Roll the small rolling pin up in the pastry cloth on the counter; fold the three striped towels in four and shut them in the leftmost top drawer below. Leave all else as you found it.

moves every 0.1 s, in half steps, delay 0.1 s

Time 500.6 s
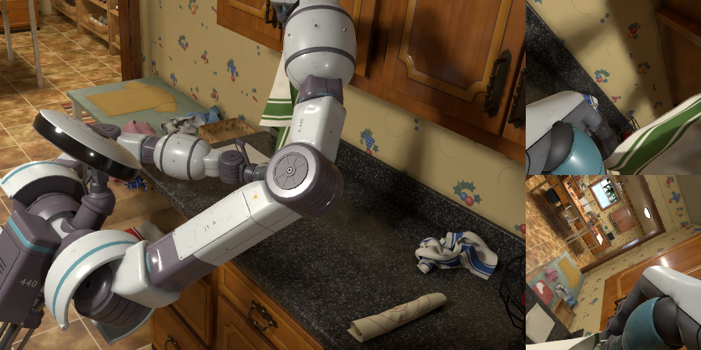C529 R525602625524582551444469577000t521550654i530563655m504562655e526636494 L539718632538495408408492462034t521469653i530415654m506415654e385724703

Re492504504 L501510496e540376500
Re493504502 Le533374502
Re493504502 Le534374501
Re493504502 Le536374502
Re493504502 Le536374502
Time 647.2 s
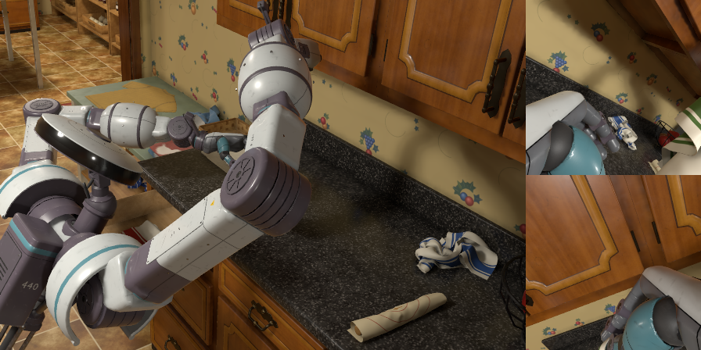C529 R524625626474558577596505528000t520553653i530564655m506563654e507626465 L502713658549530418413509451041t522473653i529411655m505411654e339705701

R504502508506508532500 L493500502500496500500
R504502508506508532500 L493500502
R505502506506506529500 L493500502500496500500
R505500504503504517500
hold
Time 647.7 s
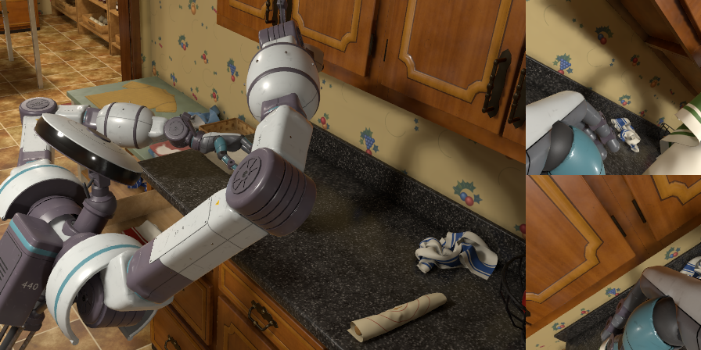C529 R525625628466546582593529523000t520553653i530564655m506563654e509627467 L500714659552530420415509448041t522473653i529411655m505411654e337704700

hold
hold
hold
hold
R497500500
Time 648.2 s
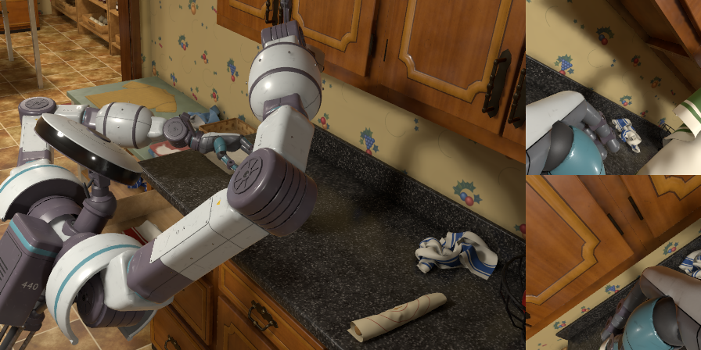C529 R525625628465545582592531522000t520553653i530564655m506563654e509627467 L500714659552530420415509448041t522473653i529411655m505411654e336704700

R497500500500500503500
hold
hold
hold
R502500504502504511500 L496500502500498500500
